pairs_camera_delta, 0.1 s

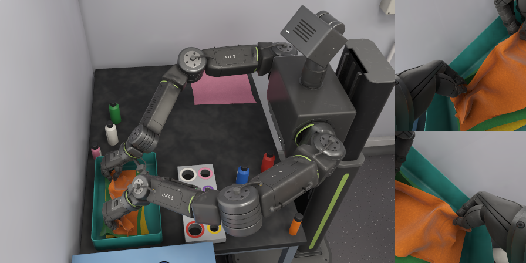R -280 152 1312, -14 69 71, -98 -1 -18, 0, tips 13 31 106, 18 42 105, 6 42 106, -11 39 102, -24 40 92. L -249 265 1211, -10 69 72, 99 -2 16, 0, tips 12 -33 105, 18 -43 106, 3 -40 106, -10 -38 102, -23 -40 92. Base. Camera 1107, 3 -68 -73

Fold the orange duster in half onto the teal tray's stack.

R: position x=+3 y=-7 z=-7 rotation rx=+0.1 ry=+0.4 rz=-0.4 grip=+1 thumb thumb_x=+6 thumb_y=+41 thumb_z=-25 index index_x=-3 index_y=-23 index_z=-13 middle middle_x=-2 middle_y=-11 middle_z=-7 ring ring_x=+0 ring_y=+0 ring_z=+0 little little_x=+0 little_y=+0 little_z=+0 | L: position x=+1 y=-7 z=-7 rotation rx=+0.1 ry=+0.4 rz=-0.4 thumb thumb_x=+6 thumb_y=-37 thumb_z=-23 index index_x=-3 index_y=+22 index_z=-12 middle middle_x=+2 middle_y=+13 middle_z=-8 ring ring_x=+0 ring_y=+0 ring_z=+0 little little_x=+0 little_y=+0 little_z=+0 | base forward=+0 left=+0 turn_left=+0.0
